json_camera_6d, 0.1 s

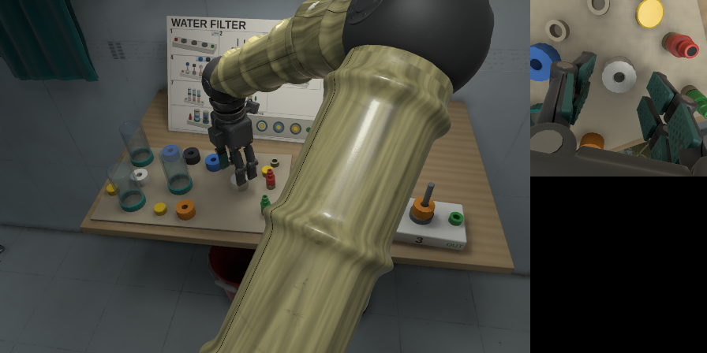R -63 -21 938, 5 70 71, 59 55 -59, 58. Base. Camera 722, -6 -70 -72
{"arm": {"position": [-0.063, -0.021, 0.938], "rotation": [0.802, -0.456, 0.385, 0.595, 0.551, -0.585], "gripper": 0.058}, "base": [0.000, 0.000, 0.000]}

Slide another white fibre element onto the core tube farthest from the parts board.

{"arm": {"position": [-0.063, -0.015, 0.943], "rotation": [0.802, -0.457, 0.385, 0.595, 0.552, -0.584], "gripper": 0.058}, "base": [0.000, 0.000, 0.000]}
